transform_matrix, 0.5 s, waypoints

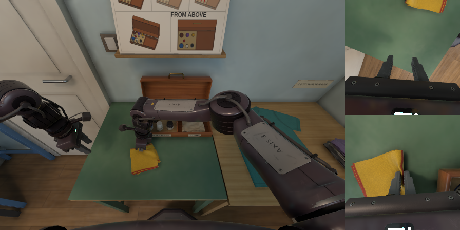R 451 165 822, -8 21 -97, 100 7 -7, 7. L 397 357 944, 5 -13 -99, -94 -35 0, 40. Base. Head 0 48. Camera 134 4 1434, 67 0 -75, 0 -100 0
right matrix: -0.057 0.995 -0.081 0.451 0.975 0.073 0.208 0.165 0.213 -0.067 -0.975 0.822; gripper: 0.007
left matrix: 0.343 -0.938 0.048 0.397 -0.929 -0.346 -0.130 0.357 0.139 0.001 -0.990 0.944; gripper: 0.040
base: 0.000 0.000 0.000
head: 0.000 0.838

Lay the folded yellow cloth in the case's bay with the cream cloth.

right matrix: -0.028 0.999 -0.038 0.460 0.977 0.035 0.209 0.144 0.210 -0.032 -0.977 0.905; gripper: 0.005
left matrix: 0.343 -0.938 0.048 0.397 -0.929 -0.346 -0.131 0.357 0.139 0.000 -0.990 0.944
